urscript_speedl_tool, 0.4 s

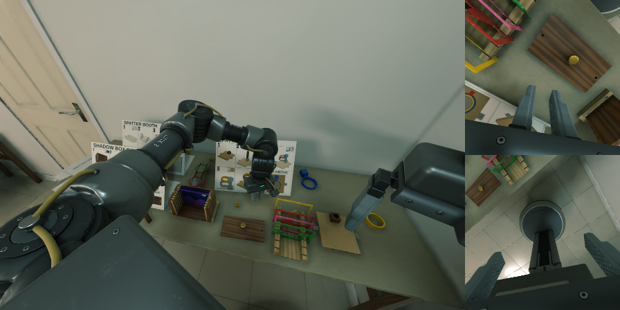R 210 214 83, 0 100 0, 81 0 -58, 110. L 104 613 441, -1 100 0, -97 -1 -26, 20. Base. Head 36 40. Camera 781, 0 65 76, 100 0 0

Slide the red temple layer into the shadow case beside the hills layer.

speedl(in_tool([0.000, 0.000, 0.000, 0.00, 0.00, 0.00]), a=5) # right
rq_move(0) # right
speedl(in_tool([0.119, -0.189, 0.009, 0.00, 0.01, -1.79]), a=5) # left
rq_move(208) # left
set_base([0.000, 0.000, 0.000])
set_head([0.00, 0.00])
